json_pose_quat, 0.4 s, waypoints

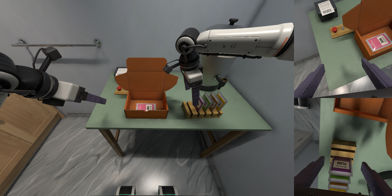R 503 -222 145, 2 -36 -93, 100 4 1, 100. L 441 236 183, 54 -15 -83, -26 -97 0, 100. Base. Head 0 46. Camera 151 0 486, 70 0 -72, 0 -100 0
{"right": {"position": [0.503, -0.222, 0.145], "rotation": [0.133, 0.683, 0.708, -0.123], "gripper": 0.100}, "left": {"position": [0.441, 0.236, 0.183], "rotation": [0.038, 0.947, -0.127, 0.291], "gripper": 0.100}, "base": [0.000, 0.000, 0.000], "head": [0.000, 0.801]}

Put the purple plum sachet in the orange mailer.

{"right": {"position": [0.506, -0.251, 0.151], "rotation": [0.199, 0.665, 0.694, -0.191]}, "left": {"position": [0.441, 0.236, 0.182]}, "head": [0.000, 0.800]}
